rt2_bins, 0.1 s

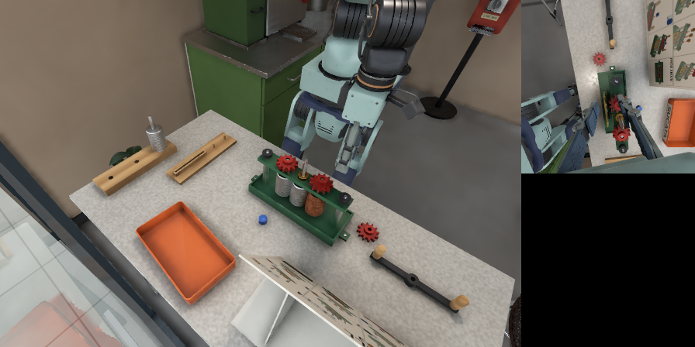R 378 182 237, 1 1 -100, 99 10 1, 42. Base. Camera 857 280 671, -55 -38 -75, -60 80 2

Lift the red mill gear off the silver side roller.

0 131 110 129 128 128 116 177 128 128 128
